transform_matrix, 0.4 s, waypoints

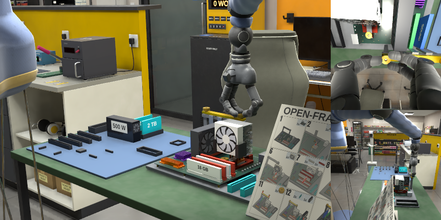R 656 -611 150, 0 0 -100, 48 88 0, 12, tips 0 -20 158, 15 14 161, -15 15 160. Base. Camera -961 -948 577, 91 34 -24, 34 -94 -4
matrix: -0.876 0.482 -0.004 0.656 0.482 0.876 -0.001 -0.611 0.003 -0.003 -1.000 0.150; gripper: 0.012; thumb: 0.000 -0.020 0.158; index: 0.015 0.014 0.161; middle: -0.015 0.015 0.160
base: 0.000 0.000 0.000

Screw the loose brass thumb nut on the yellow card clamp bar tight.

matrix: -0.295 0.955 -0.003 0.657 0.955 0.295 -0.004 -0.610 -0.003 -0.004 -1.000 0.150; gripper: 0.000; thumb: 0.000 0.002 0.145; index: 0.015 -0.005 0.148; middle: -0.015 -0.004 0.149
base: 0.000 0.000 -0.001
